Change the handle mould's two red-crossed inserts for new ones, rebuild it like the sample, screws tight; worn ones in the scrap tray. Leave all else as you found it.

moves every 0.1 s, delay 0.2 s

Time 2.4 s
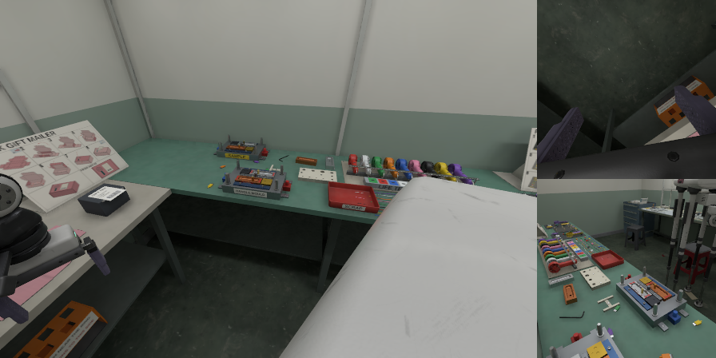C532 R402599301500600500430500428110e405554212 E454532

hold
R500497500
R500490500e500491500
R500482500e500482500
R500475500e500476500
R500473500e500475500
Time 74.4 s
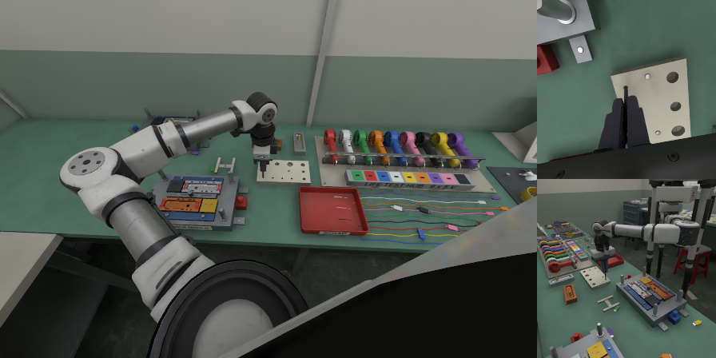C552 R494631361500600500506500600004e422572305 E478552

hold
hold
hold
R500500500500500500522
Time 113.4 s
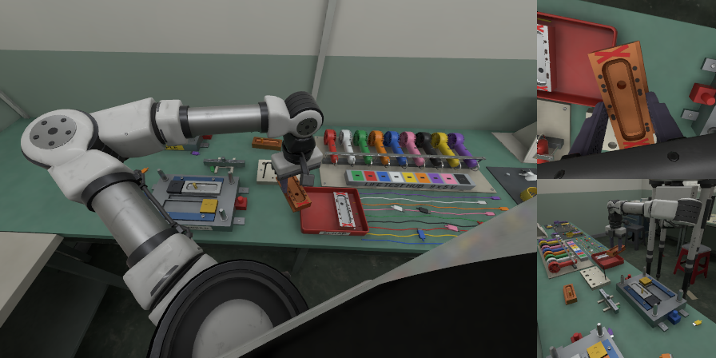C552 R522613329503600501404503473046e432552310 E478552

R536528500500520501500
R519531500500514501500
R507526501500509501500
R501514500
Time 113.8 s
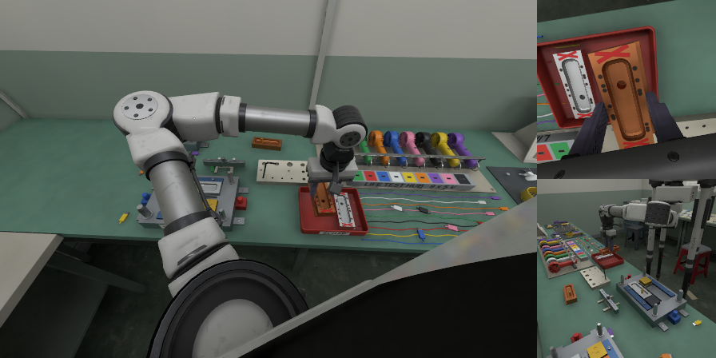C552 R538624328500600500400500501046e448556324 E478552

R499503500500502500500
R499497500
R500497500500500500500
R500497500
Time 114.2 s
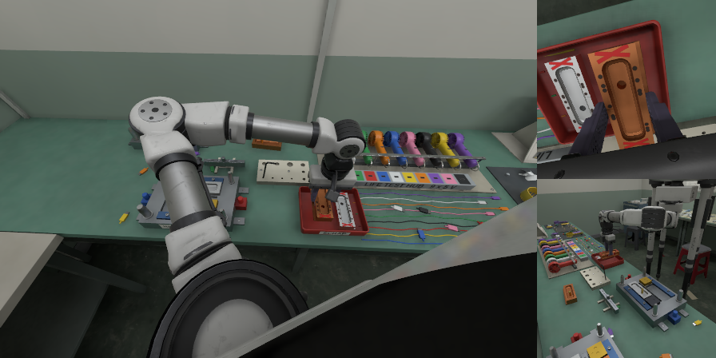C552 R539628328500600500400500505046e449558325 E478552

R500503500
R499514499
R500524499
R500527499
R500523499
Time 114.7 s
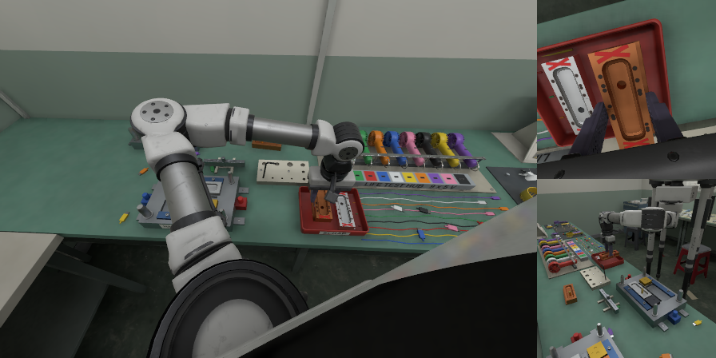C552 R539632328500600500400500505046e449561326 E478552

R500515499
R500506499
R500500500501500500500
hold
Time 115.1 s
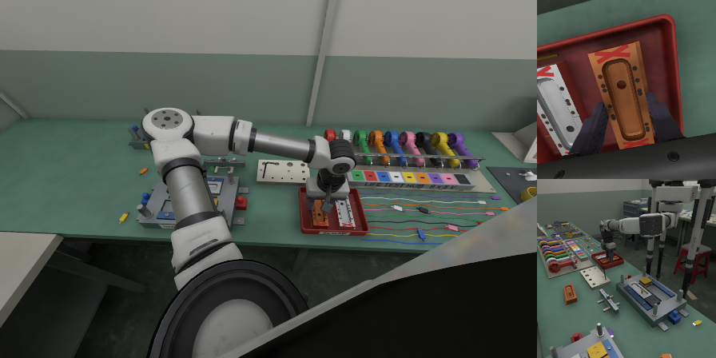C552 R539642328500600500400500505046e450565327 E478552

hold
R500502500501500500510
hold
hold
hold
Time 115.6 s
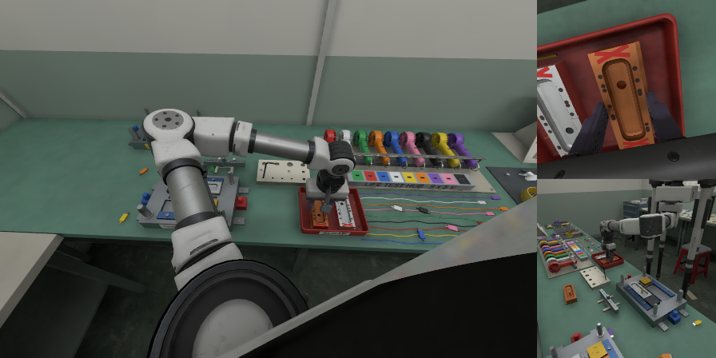C552 R539642328500600500400500505046e450565327 E478552

R500500500500500500500
hold
hold
R500489500
R500476500500499500500
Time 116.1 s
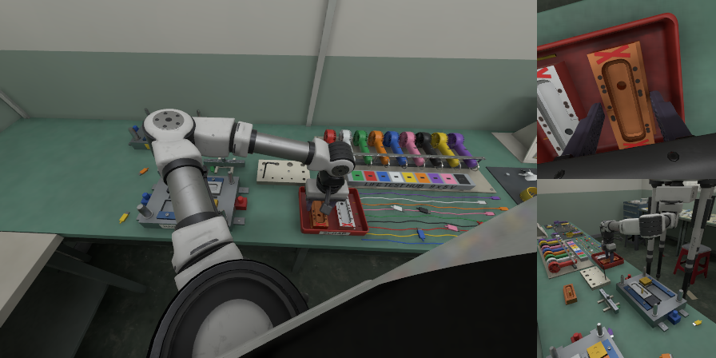C552 R539642328500600500400500505056e450565327 E478552

R500462500500496500500
R499454501500492500504
R493449511500486500500
R486450524499480500500
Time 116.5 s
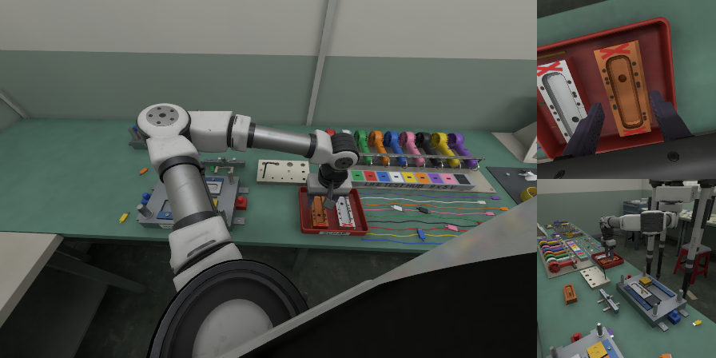C552 R539632328500600500400500502056e449558325 E478552

R478467541499476500500
R471486555500475500500
R467499562500475500500
R467500563500475500500
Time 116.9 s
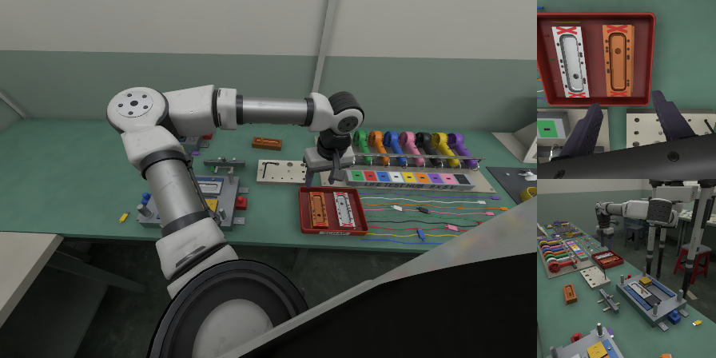C552 R531615343500600500405500469060e443552320 E478552

R467500563500474500500
R467501563500474500500
R467502563500475500500
R467502563501475500500
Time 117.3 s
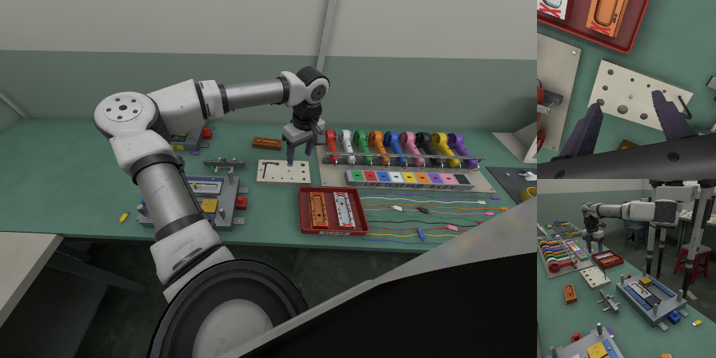C552 R519615365501600500419500442060e442554319 E478552

R467501563501475501500
R468502562500475501500
R470510559500475500500
R473520552501475500500
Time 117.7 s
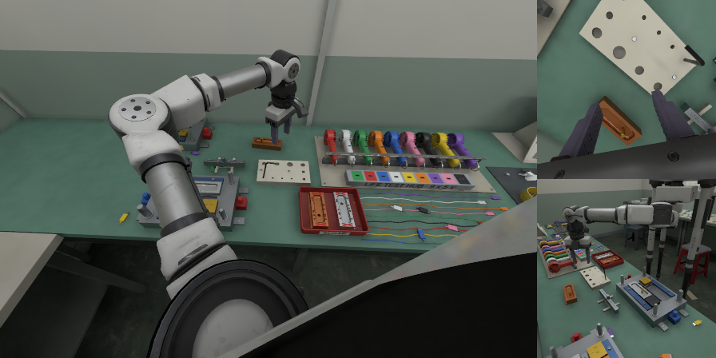C552 R506615391501600499444500417060e448556324 E478552

R481533536501479501500
R489541521501483501500
R496542509501488501500
R499534504501491501500
